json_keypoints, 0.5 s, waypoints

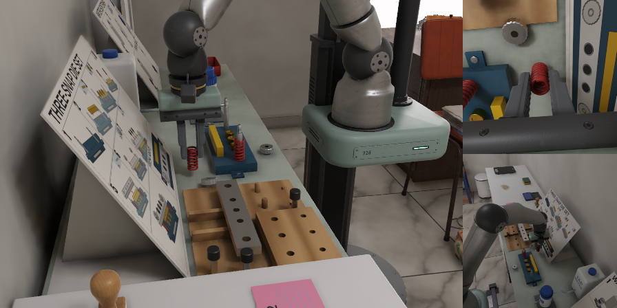R 269 -448 27, 0 0 -100, 0 -100 0, 20. Camera 1103 -512 421, -89 15 -43, 17 98 -1
{"arm": {"points": [268.2, -448.2, 147.2, 268.5, -428.4, 27.2, 268.6, -468.0, 27.2]}}

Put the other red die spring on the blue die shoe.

{"arm": {"points": [232.4, -429.0, 234.7, 232.7, -418.9, 114.8, 232.8, -438.9, 114.7]}}
